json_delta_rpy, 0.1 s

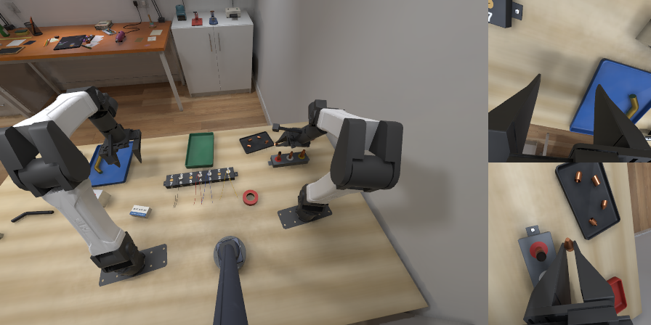R 339 -293 90, 44 30 -85, 90 -15 41, 12. L 398 297 101, -4 0 -100, 2 100 0, 75. Camera -90 -20 635, 56 -16 -81, -28 -96 0

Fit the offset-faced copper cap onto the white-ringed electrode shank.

{"right": {"position": {"x": -5.2, "y": -4.7, "z": 1.3}, "rotation": {"roll": 3.0, "pitch": 0.2, "yaw": -2.4}, "grip": 0.03}}
